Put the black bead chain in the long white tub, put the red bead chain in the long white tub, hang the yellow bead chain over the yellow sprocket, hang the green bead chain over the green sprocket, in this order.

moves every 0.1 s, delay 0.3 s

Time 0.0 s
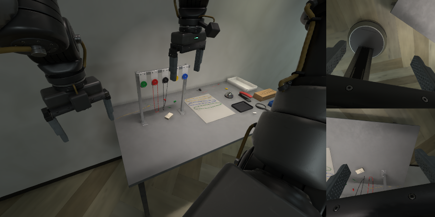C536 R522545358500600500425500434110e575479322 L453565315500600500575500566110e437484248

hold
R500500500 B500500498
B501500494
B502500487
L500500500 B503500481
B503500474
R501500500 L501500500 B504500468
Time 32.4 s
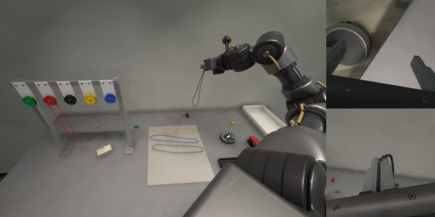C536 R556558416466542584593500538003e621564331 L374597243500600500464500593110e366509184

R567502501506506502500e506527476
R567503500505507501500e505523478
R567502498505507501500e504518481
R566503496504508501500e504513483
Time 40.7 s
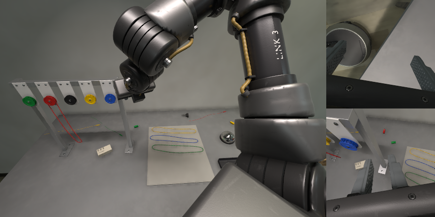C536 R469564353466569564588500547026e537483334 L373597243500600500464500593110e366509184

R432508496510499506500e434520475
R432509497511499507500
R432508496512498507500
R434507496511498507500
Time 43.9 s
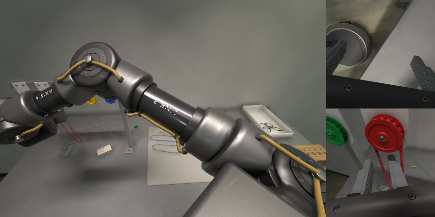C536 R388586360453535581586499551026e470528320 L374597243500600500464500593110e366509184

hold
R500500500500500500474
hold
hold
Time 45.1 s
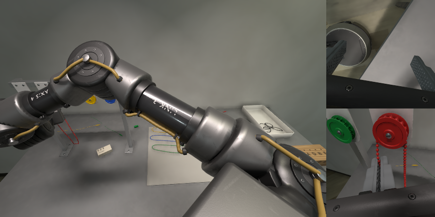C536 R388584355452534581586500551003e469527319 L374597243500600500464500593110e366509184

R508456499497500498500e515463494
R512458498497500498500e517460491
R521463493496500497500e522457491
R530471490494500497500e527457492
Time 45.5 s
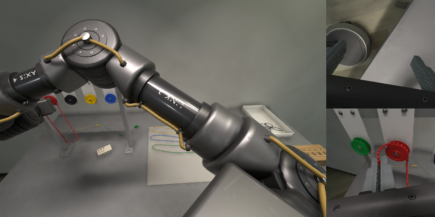C536 R390569351453537580586500551003e472518317 L374597243500600500464500593110e367509184

R539479491493500496500e532454491
R546485494493501496500e536458495
R551489497492501495500e541461500
R553493500492501495500e544467505
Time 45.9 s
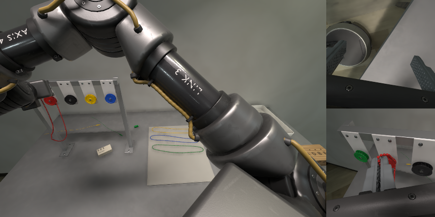C536 R399555348454544577586500552003e481501314 L374597243500600500464500593110e367509185

R552495501492500495500e545474511
R552496502492500495500e546481516
R547497502492500495500e542486517
R542497502493500496500
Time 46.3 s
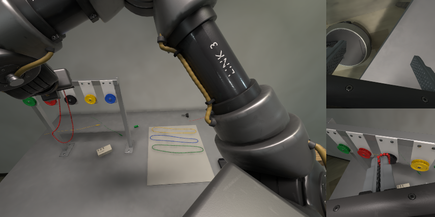C536 R419551347457554572586500551003e496485313 L374597243500600500464500593110e366509184

R534497501495500496500
R528498501496500497500
R520498500497500498500
R514499501497501499500
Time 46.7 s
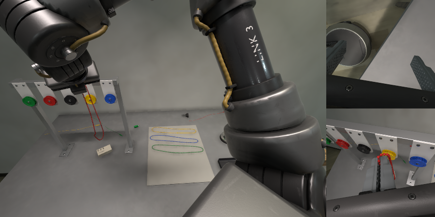C536 R437550347460563567586500551003e514479319 L373597243500600500464500593110e366509184

R508499501
R503500500
hold
hold
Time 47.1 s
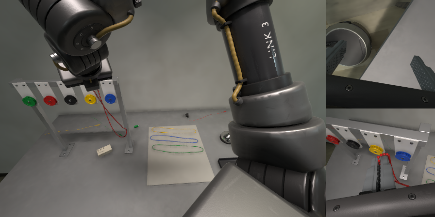C536 R445549347462567564586501551003e523477322 L373597243500600500464500593110e366509184

hold
hold
hold
hold
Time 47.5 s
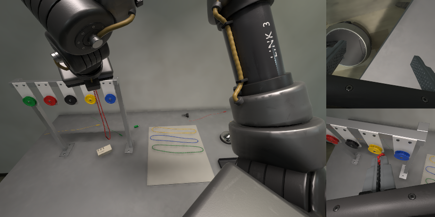C536 R445549347462567564586500551003e523477322 L374597243500600500464500593110e366509184

hold
hold
hold
hold
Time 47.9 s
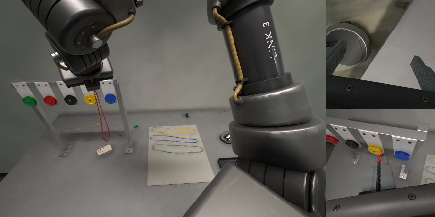C536 R445549347462567564586500551003e523477322 L373597243500600500464500593110e366509184

hold
hold
hold
hold
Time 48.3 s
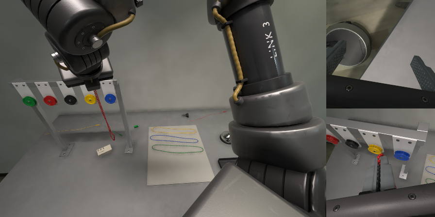C536 R445549347462567564586500551003e523477322 L374597243500600500464500593110e366509184

hold
hold
hold
hold
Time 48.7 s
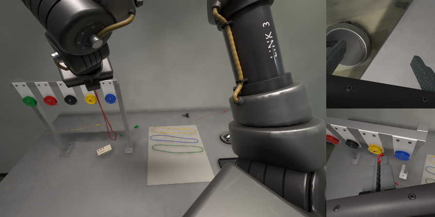C536 R445549347462567564586500551003e523477322 L374597243500600500464500593110e366509184

hold
hold
hold
hold
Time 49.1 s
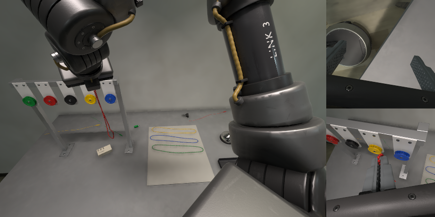C536 R445549347462567564586500551003e523477322 L374597243500600500464500593110e366509184

hold
hold
hold
hold
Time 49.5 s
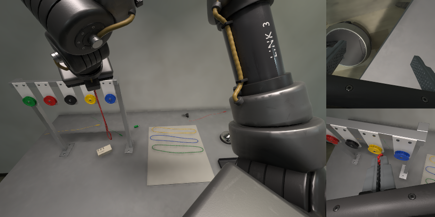C536 R445549347462567564586500551003e523477322 L374597243500600500464500593110e366509184

hold
hold
hold
hold
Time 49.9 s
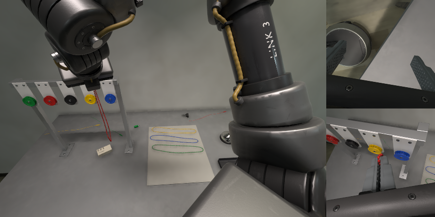C536 R445549347462567564586500551003e523477322 L374597243500600500464500593110e366509184

hold
hold
hold
hold
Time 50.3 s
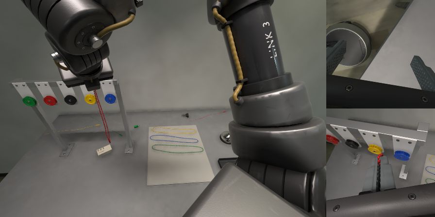C536 R445549347462567564586500551003e523477322 L374597243500600500464500593110e366509184

hold
hold
hold
hold
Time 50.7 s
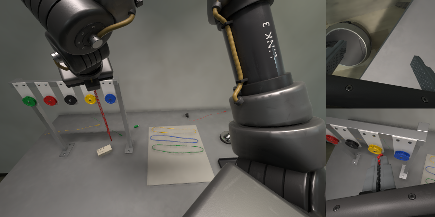C536 R445549347462567564586500551003e523477322 L374597243500600500464500593110e366509184

hold
hold
hold
hold
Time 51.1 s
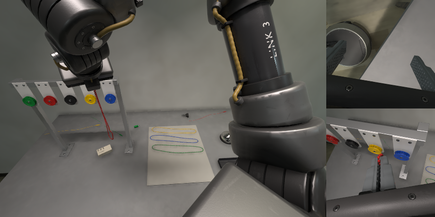C536 R445549347462567564586500551003e523477322 L374597243500600500464500593110e366509184

hold
hold
hold
hold
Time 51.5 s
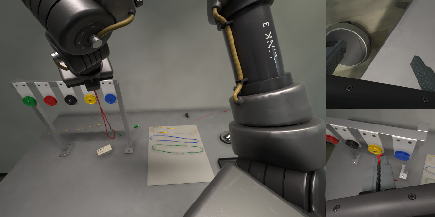C536 R445549347462567564586500551003e523477322 L374597243500600500464500593110e366509184

hold
hold
hold
hold
hold
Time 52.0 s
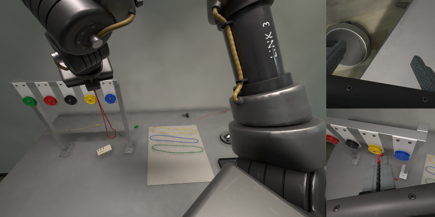C536 R445549347462567564586500551003e523477322 L374597243500600500464500593110e366509184

hold
hold
hold
R504500501
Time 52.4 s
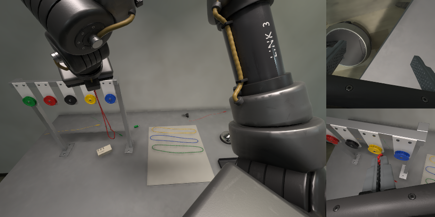C536 R445549347462567564586500551003e523477322 L374597243500600500464500593110e366509184

R508500501
R515500502
R521500504
R528500508501500500500
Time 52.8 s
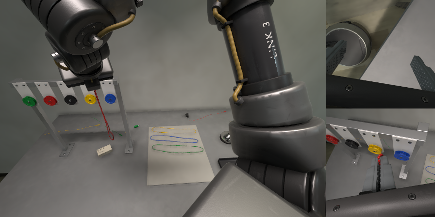C536 R445549347462567564586500551003e524477322 L374597243500600500464500593110e366509184

R534501513e532500509
R540502519501501500500e540503513
R545503524501501501500e546508517
R550504530502501501500e552514521
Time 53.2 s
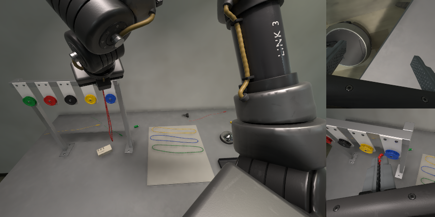C536 R453549349462567564586500551003e531477325 L374597243500600500464500593110e366509184

R553505535503502501500e557520523
R552505541503502501500e560529524
R550506545503502501500e560536523
R549506548504503502500e561542521
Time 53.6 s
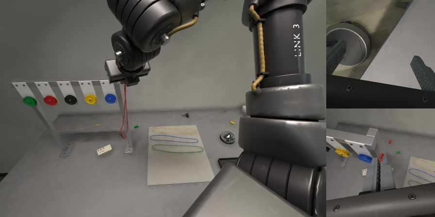C536 R471550358462565566587500550003e549480331 L374597243500600500464500593110e367509184

R548506549504503502500e560548518
R548506549505503502500e559554514
R549506547505503502500e556563512
R551506545505503502500e552570508
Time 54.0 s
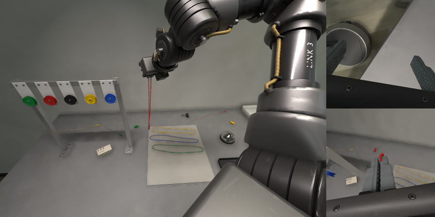C536 R491552376462561570588500548003e574494340 L373597243500600500464500593110e366509184

R553506543505503502500e548572502
R556506539505503502500e543572495
R558505535506503503500
R560505531506503502500
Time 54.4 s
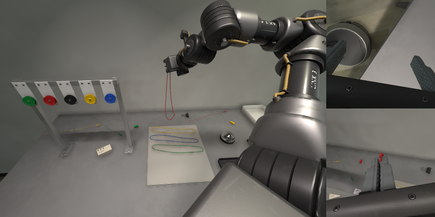C536 R511554394463556574589500545003e597519345 L373597243500600500464500593110e366509184

R562504527506504502500
R563504522506504502500e527552474
R565504518507504503500e524547469
R567503513507504502500e523542466
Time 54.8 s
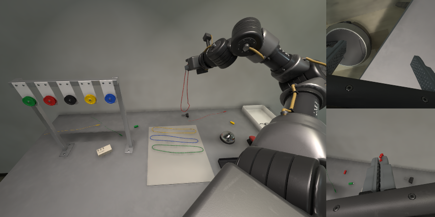C536 R535557409464549579591500541003e613547340 L373597243500600500464500593110e366509184

R567502509507504502500e519536466
R568502506506504502500e516533467
R569503504506505502500e511531471
R569503502506506502500e507529475
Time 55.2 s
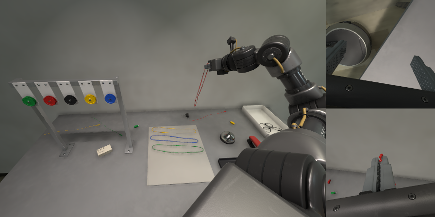C536 R558558416466542584593500537003e623566328 L373597243500600500464500593110e366509184

R567502501505506502500e505524478
R568502500504507502500e504518481
R568503498504508501500e504513483
R569503497503510500500e504510484
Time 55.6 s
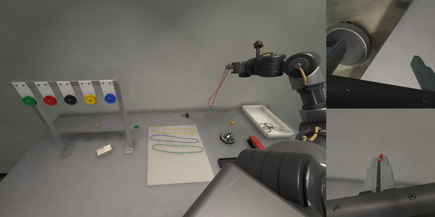C536 R589559418471533590595499531003e627579317 L373597243500600500464500593110e366509184

R567503495503511500500e504506487
R567502495502512501500e504503488
R568503494501513501500e505500488
R567504493501513500500e505497491
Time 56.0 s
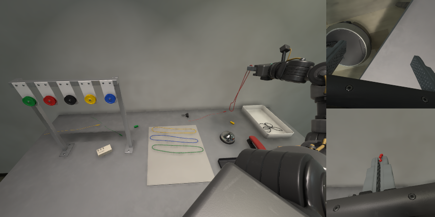C536 R613561418479528594597500522003e629585309 L373597243500600500464500593110e366509184

R564507493500513500500e504497492
R558512493499513500500e504498493
R552518494497512500500e503498493
R542526495496510500500e502501494
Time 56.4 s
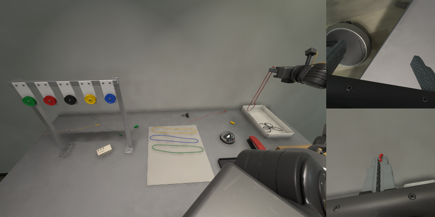C536 R644562415496525597600500504003e631585305 L373597243500600500464500593110e366509184

R534533496495509500500e501503495
R527543497493507501500e499507495
R520550498492505501500e498508496
R511557499491504502500e497511497
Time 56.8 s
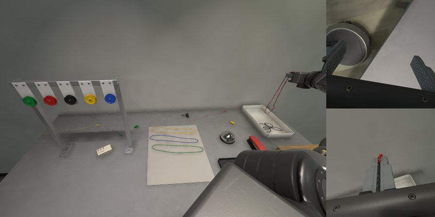C536 R665569412510528595599500489002e632584302 L373597243500600500464500593110e366509184

R505563499490503502500e495513498
R501567499489502502500e494514501
R500567499489501502500e494511504
R499568500489501502500e493510507
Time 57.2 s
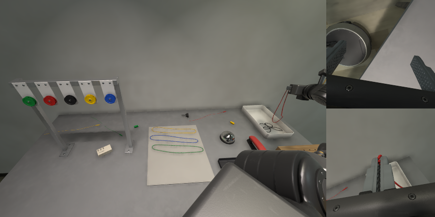C536 R674589411517538591598500481002e632587300 L373597243500600500464500593110e366509184

R499567500489501502500e492508510
R499561500490501502500e492506513
R500554499491501502500
R500546499492501501500
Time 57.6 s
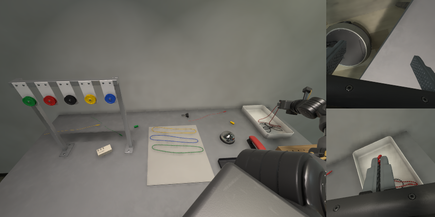C536 R675616411518552584598500479002e629592302 L373597243500600500464500593110e366509184

R499539499494501501500
R499531500495501501500
R500524499496500501500
R500515499497500501500
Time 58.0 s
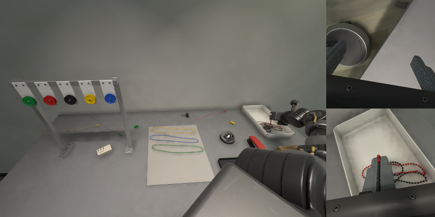C536 R675639411518562576597500478002e626594307 L373597243500600500464500593110e366509184

R500508499
R500503500
R500501500
hold
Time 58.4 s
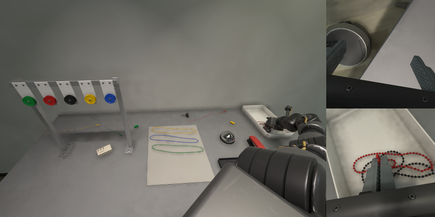C536 R675649411517567573597500477002e624593313 L373597243500600500464500593110e366509184

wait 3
R500500499
hold
R500500499
hold
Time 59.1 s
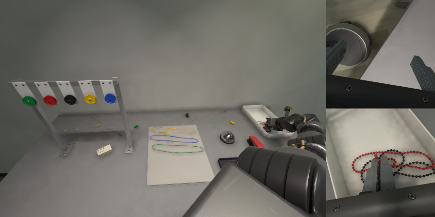C536 R675650411517567572597500477002e624592314 L373597243500600500464500593110e366509184

hold
R499500500500500500513
hold
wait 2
R498493500500499499500
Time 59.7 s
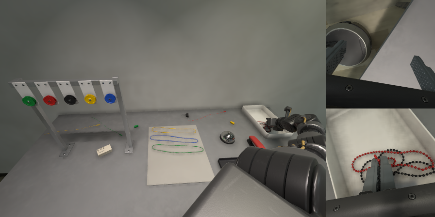C536 R675650411517567572597500477002e624593313 L373597243500600500464500593110e366509184

R495482499499498499500
R489466499498495498500e509495489
R483450499497493498500e511488490
R472445498495489496500e511485491
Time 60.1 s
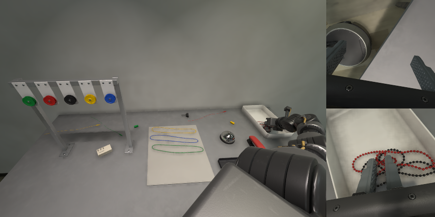C536 R674650411517567572597500477015e624593312 L373597243500600500464500593110e366509184

R459451497493486495500
R446466497492482494500
R436483496490480493500
R431496495490478493500
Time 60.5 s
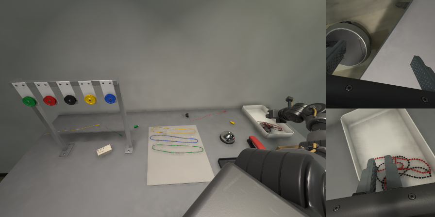C536 R667633410513570571599496487015e628590308 L373597243500600500464500593110e366509184

R430501495489478493500e505478506
R430502495489477493500e508463508
R428503494489476493500e505457516
R428504494489476493500e498460524
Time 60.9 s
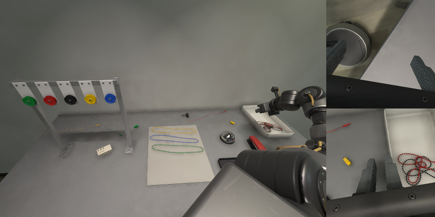C536 R643624409502577564598486514015e630586307 L373597243500600500464500593110e366509184

R428504494488476493500
R428505494488477493500
R428504495489477493500
R428503495489476492500
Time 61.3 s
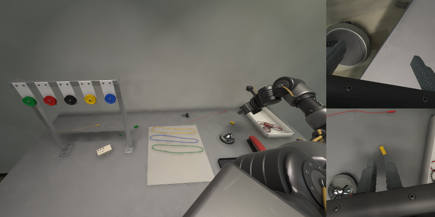C536 R615625407493586551587480546015e632571313 L373597243500600500464500593110e366509185

R429502494489477492500
R429503494489478493500
R430504494489479493500
R431506494490480494500e447477543
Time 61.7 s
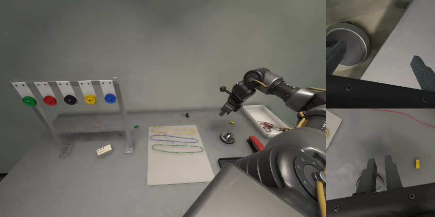C536 R587626405489593534565481573015e623560329 L373597243500600500464500593110e366509184

R431509492492482494500e442477540
R432512491493484495500e441482535
R433515490493485495500e439492531
R434518489493486496500e436497527
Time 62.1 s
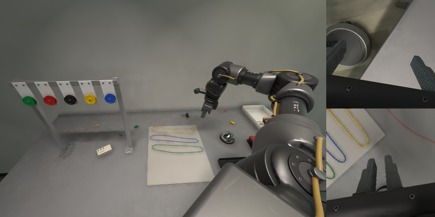C536 R558629402492598517539488591015e605551348 L373597243500600500464500593110e366509184

R437519489494488496500
R447517491496490497500
R460513492497492498500
R477507495498495499500
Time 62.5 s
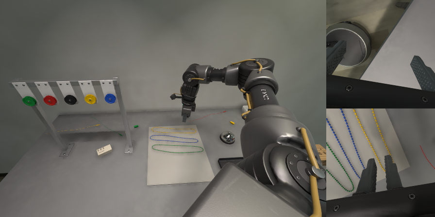C536 R534633399496600507520494598015e580546361 L374597243500600500464500593110e366509184

R490502498
R498500500
hold
hold
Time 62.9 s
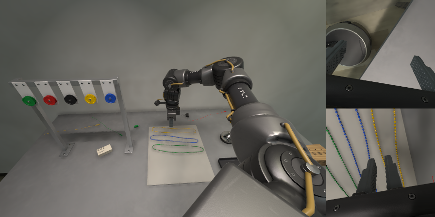C536 R514640396500600500506500600015e562547366 L374597243500600500464500593110e367509184

R500509500
R500519500
R501529500
R501531500
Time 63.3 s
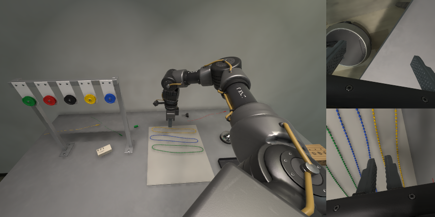C536 R513640396500600500506500600015e561547366 L373597243500600500464500593110e366509184

R501527500
R500520499
R500515499
R500512500
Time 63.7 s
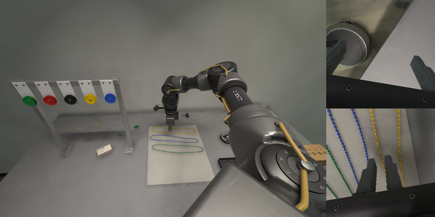C536 R513650396500600500506500600015e559553366 L373597243500600500464500593110e366509184

R500508500 L500500500
hold
hold
hold
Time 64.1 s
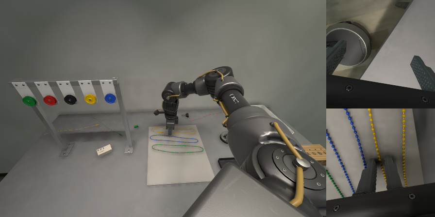C536 R513657396500600500506500600015e558557367 L374597243500600500464500593110e366509184

R500504500500500500484
hold
hold
hold
hold
